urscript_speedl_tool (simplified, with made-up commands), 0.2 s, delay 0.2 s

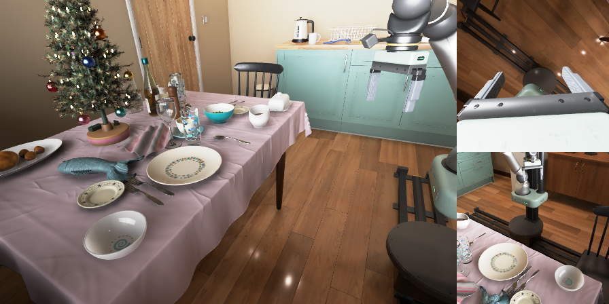R 396 217 628, -4 100 -6, -24 5 97, 110. Base. Camera 455, -3 47 88, 100 7 0

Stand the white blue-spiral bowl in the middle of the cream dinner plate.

speedl(in_tool([0.000, 0.000, 0.000, 0.00, 0.00, 0.00]), a=5)
rq_move(0)
set_base([0.000, 0.272, 0.00])
